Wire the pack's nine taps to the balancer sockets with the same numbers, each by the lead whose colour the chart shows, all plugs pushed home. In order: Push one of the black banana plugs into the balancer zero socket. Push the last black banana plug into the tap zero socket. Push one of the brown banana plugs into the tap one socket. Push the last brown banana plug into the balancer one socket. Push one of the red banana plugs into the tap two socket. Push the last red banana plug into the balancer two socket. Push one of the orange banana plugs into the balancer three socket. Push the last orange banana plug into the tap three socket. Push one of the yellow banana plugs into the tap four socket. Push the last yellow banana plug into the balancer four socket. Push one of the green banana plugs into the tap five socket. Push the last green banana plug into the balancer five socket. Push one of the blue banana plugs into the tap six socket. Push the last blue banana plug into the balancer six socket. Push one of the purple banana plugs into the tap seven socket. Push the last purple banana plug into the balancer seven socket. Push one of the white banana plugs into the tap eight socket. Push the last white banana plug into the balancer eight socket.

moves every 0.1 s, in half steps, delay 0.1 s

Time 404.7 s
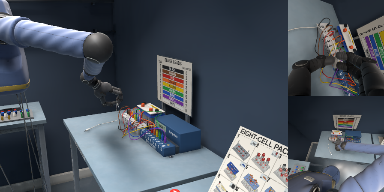C515 R459625690558567545579441486002t500486659i515509661m485512661e453530547

R519494493531514497500
R519496493530514496500
R524498491539516497500t500515491i500488493m500487493
R532500489545518496500
R533500486550518497500
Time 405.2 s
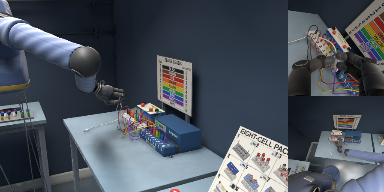C515 R466624687566551554575449457002t500486659i515509661m485512661e441545534

R540502486559518498500e471560491
R552506484572520500500e477562500
R566516483578518500500e481568511
R577530483575512501500e487566522
R574550488558508501500e494562530
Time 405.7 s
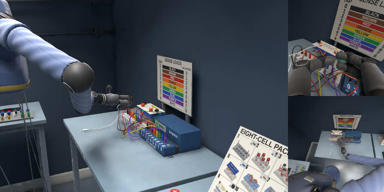C515 R479624684575522563567481428002t500486659i515509661m485512661e436557534

R564570494e502550535
R547578500510502499500e505542537
R529576504e504538535
R512558504
R499528504
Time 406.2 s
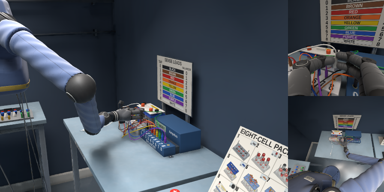C515 R494640682576506564564501424002t500486659i515509661m485512661e436568542

hold
hold
R498498501
hold
hold
R499498503
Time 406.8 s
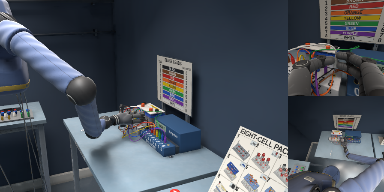C515 R495644682577506564564501423002t500486659i515509661m485512661e436571544

hold
hold
hold
R494482500
R494466500
R496460501
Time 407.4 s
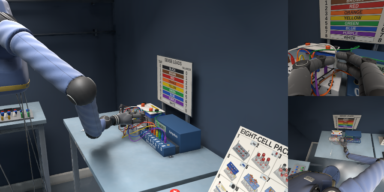C515 R495643683577506564564501423002t500486659i515509661m485512661e436571543

R501464504
R510474509e510482499
R520486514
R525496517
R522504515
